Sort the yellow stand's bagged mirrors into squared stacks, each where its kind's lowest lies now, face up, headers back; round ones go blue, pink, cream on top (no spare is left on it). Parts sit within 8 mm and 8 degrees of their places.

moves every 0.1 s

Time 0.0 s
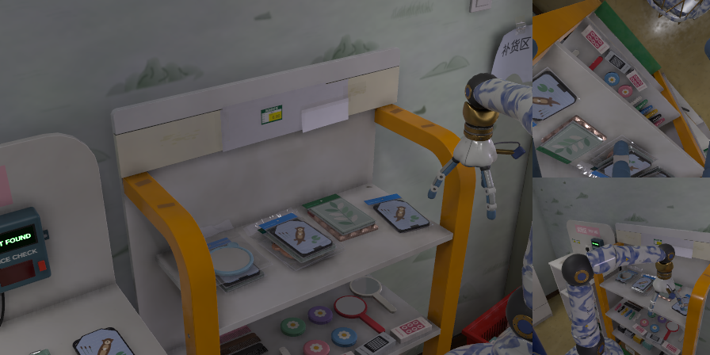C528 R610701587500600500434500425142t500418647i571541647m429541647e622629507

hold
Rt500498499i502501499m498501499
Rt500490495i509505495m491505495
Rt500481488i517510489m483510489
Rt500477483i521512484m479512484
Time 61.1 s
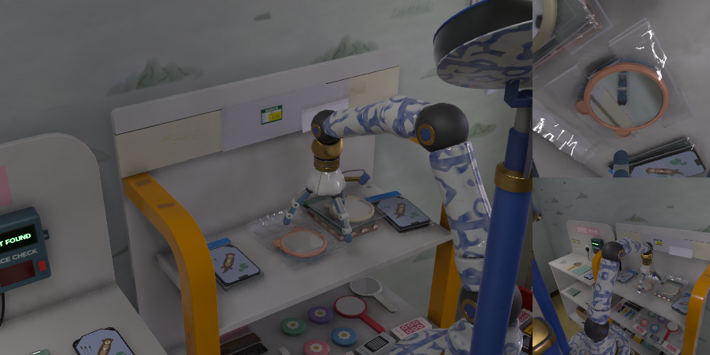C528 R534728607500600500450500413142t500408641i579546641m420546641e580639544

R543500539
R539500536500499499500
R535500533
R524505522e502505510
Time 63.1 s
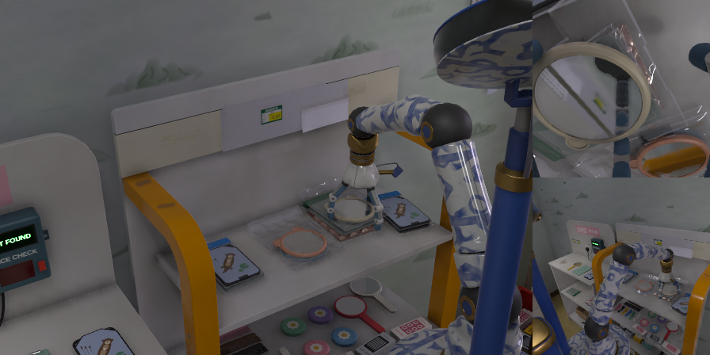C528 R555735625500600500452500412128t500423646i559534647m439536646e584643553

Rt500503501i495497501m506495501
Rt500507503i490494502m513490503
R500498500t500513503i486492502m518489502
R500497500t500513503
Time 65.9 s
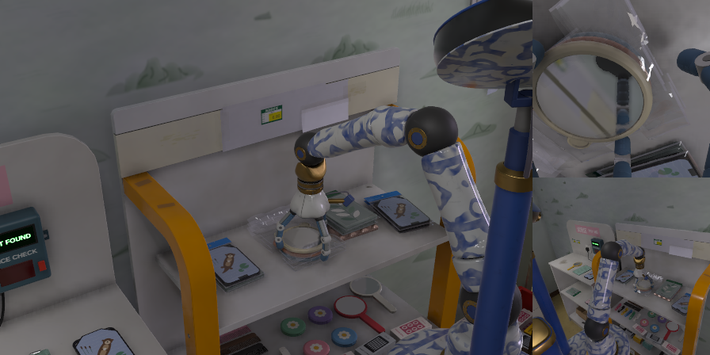C528 R522737596500600500451500413120t500424646i551529648m441536646e574640543

Rm517485502
Rt500511502i496497500m512489502
Rt500503501i503502501m502495501
Rt500499500i507504501m497499500
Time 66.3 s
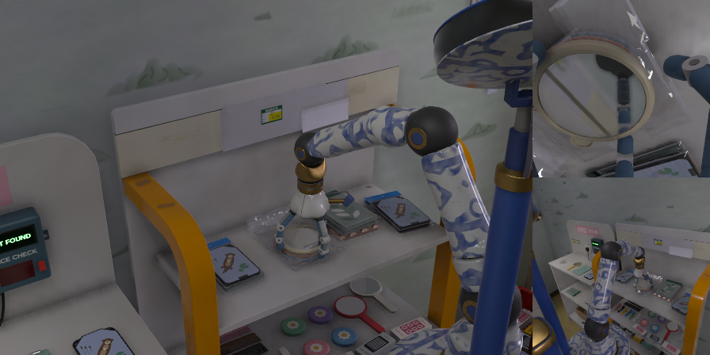C528 R522737596500600500451500413113t500425646i543525648m444538646e574640542

R500497500t500498500i507504500m497499500
R500493500t500498500i505503500m497500500
R500487500500501500500t500498500i504503500m497501500
R498483499500504500500t500496500i508505500m495502500
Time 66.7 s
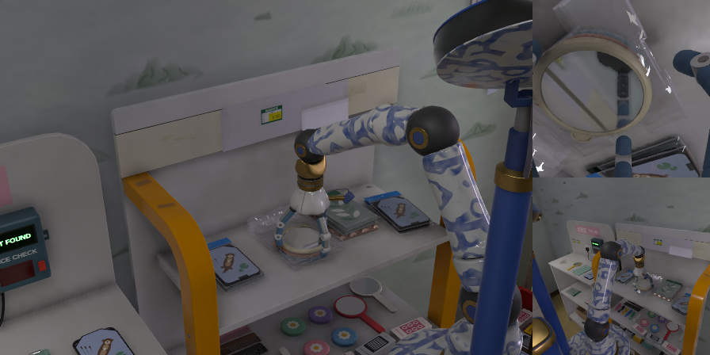C528 R522735596500600500450500413121t500422646i549529648m440538646e575640542

R491487496500513500500t500494500i517510499m491503500
R483493493500522500500t500498500i516509498m494501500
R475497490500531500500t500502500
R471499488500538501500t500504501e480506494
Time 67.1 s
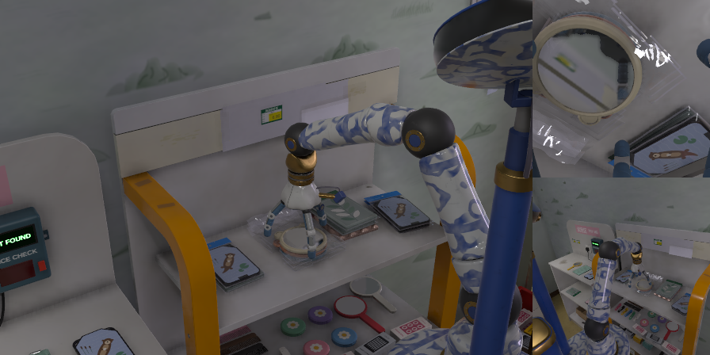C528 R515731594500600500426500433142t500418646i566539647m432540646e571640540

R469500487500540501500e478507493
R469500487500540501500t500501500
R470500487500541501500
R470500487500541501500
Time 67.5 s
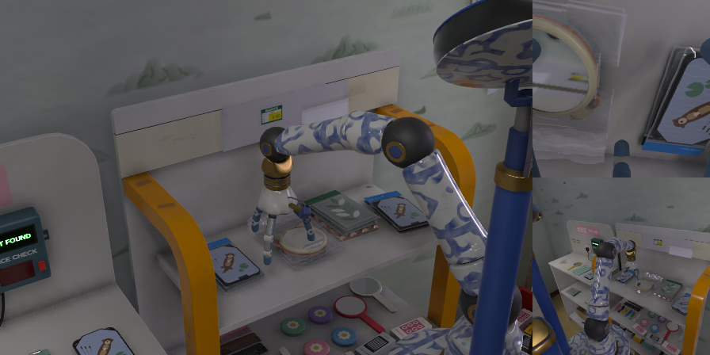C528 R501731589500600500401500488142t500421647i568539647m432540646e562644538

R469499487500542501500
R469500487500541501500
R470501487500540501500
R471503487500540501500
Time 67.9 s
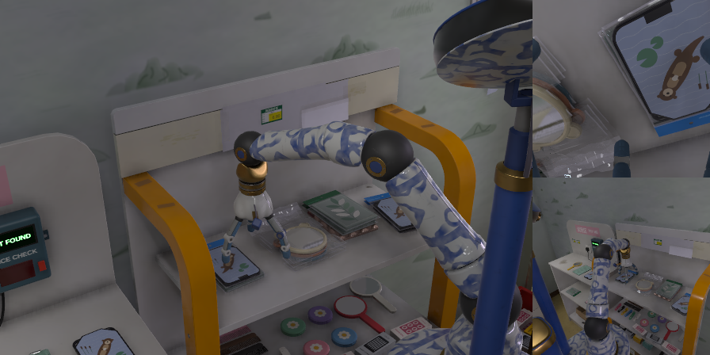C528 R487731583500600500412500548142t500421646i568539647m432540646e552650536

R471508488500538501500
R474513490500533501500
R483514493500522501500
R492511496500512501500
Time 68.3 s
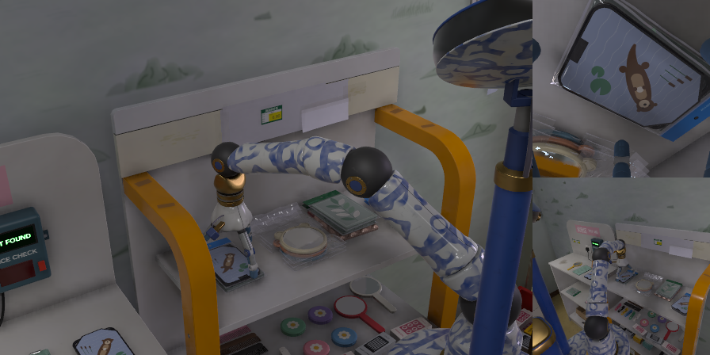C528 R477736579501600500444500583142t500421646i568539647m432540646e544657534

R498506498
hold
hold
R500500500500500500500
hold
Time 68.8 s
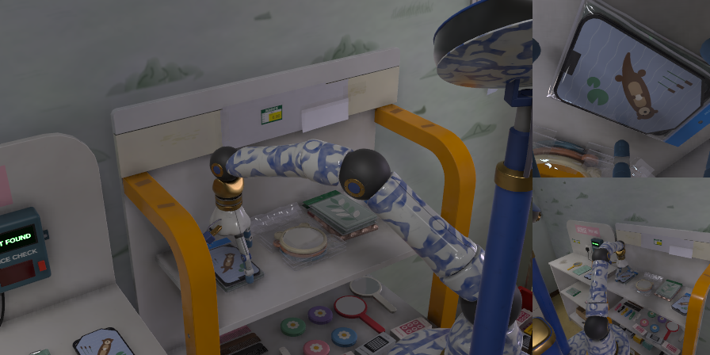C528 R476737579500600500448500585142t500421646i568539647m432540646e543657534

R501503501t500506500i495497500m506496500
R502508501t500512500i490494500m510493500
R502510500t500512500i490494500m511493500
R501506500t500509500i490494500m511494500
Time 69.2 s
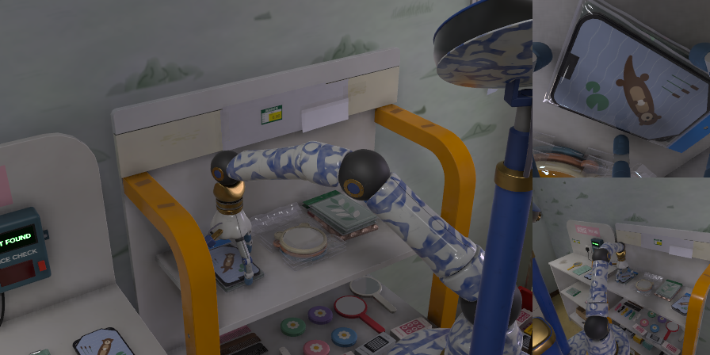C528 R476740579500600500448500585124t500430647i560535647m440535646e543658534

Rt500505500i491495500m510495500
Rt500504500i499500500m501499500
Rt500501500i499500500m502499500
Rt500498501i492497501m508496501
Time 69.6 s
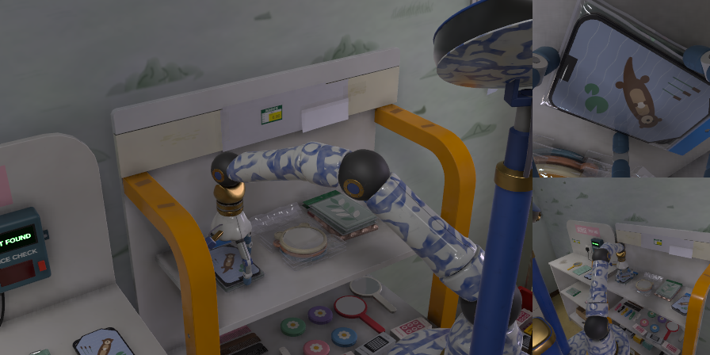C528 R477741579500600500448500585112t500436647i556532646m444531646e543658534

R500500500t500502502i486492501m515492501
Rt500507501i482490500m518490500
R500499500t500508501
R500498500i482494500m517493500
